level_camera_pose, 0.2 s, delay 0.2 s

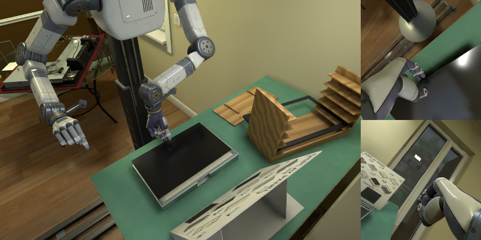R -328 536 473, 56 57 -60, 39 -82 -41, 0, tips 21 44 80, 17 48 125, 6 43 74, -10 40 66, -23 39 60. L -90 715 666, 41 71 -57, 42 -71 -57, 24, tips 15 -27 124, 24 -66 125, 7 -66 125, -10 -40 66, -22 -39 60. Base. Camera 763, -3 68 74, 100 5 0
R418634368556557440539418459000t500500500i500500500m500500500r500500500l500500500 L478679417541571443542429443024t500500500i500500500m500500500r500500500l500500500 B500500500

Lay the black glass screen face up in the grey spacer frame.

Ri501501500 L480677413541571443542429443024l500500499
